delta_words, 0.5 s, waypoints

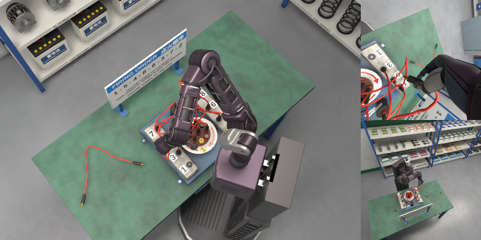R -34 1436 486, 7 81 58, -66 48 -59, 2, tips 13 30 104, 13 50 105, 6 38 53, -8 36 47, -18 36 43. Base. Camera 1744, 1 93 38, 100 -1 0

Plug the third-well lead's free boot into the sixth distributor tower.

R right 3 up 1 away 3 tipaway 0 close 2t502521491i504480491m500500500r500499501l500500500 B450405502
